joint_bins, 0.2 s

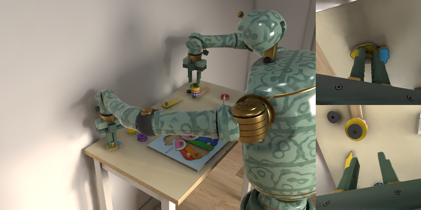R joints 104 56 -86 96 -129 114 94, 552 -323 122, 0 -1 -100, -100 3 0, 35. L joints 94 17 -83 44 111 -103 24, 683 204 22, -1 1 -100, -56 -83 0, 12. Torso joints 195. Base. Camera -79 1041 826, 46 -74 -49, -85 -52 -3

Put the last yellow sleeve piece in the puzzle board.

128 128 128 128 128 128 128 81 134 134 130 143 135 116 130 21 128 128 128 128
